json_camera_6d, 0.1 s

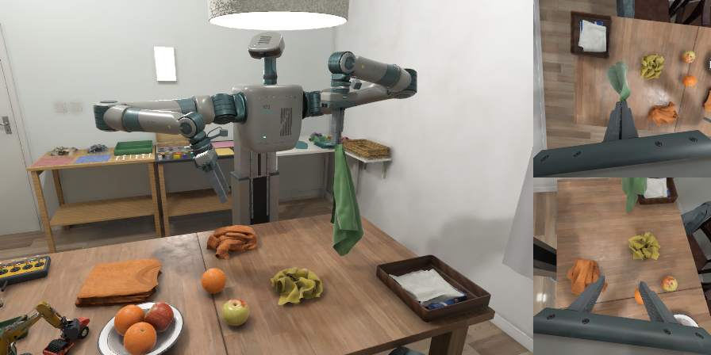R -144 57 1125, 37 88 31, 4 31 -95, 80. L 245 -129 1149, -1 95 31, -85 16 -51, 1. Base. Camera 712, 0 -95 -32
{"right": {"position": [-0.144, 0.057, 1.125], "rotation": [0.927, -0.367, -0.078, 0.044, 0.313, -0.949], "gripper": 0.080}, "left": {"position": [0.245, -0.129, 1.149], "rotation": [0.533, 0.265, -0.803, -0.846, 0.161, -0.509], "gripper": 0.001}, "base": [0.000, 0.000, 0.000]}

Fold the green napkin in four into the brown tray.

{"right": {"position": [-0.144, 0.058, 1.124], "rotation": [0.927, -0.367, -0.079, 0.043, 0.314, -0.949], "gripper": 0.080}, "left": {"position": [0.245, -0.128, 1.148], "rotation": [0.533, 0.265, -0.803, -0.846, 0.160, -0.508], "gripper": 0.000}, "base": [-0.056, 0.010, -0.045]}
